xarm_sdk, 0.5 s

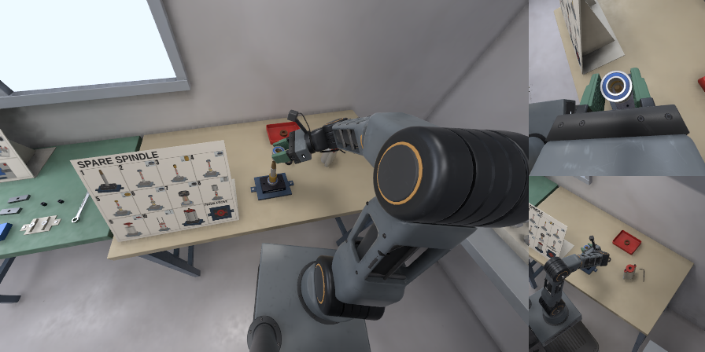R 420 164 204, 1 86 -51, 100 -1 0, 41. Base. Head 5 54. Camera 13 173 633, 58 5 -81, 9 -100 0
arm.set_servo_cartesian([420.1, 164.2, 204.1, -179.6, -59.7, 88.8])
arm.set_gripper_position(375)
base.move(0.0, 0.0, 0.0)
head.move(5.2, 54.2)

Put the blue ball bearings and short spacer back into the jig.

arm.set_servo_cartesian([415.4, 176.5, 194.5, -179.6, -59.9, 91.3])
arm.set_gripper_position(291)
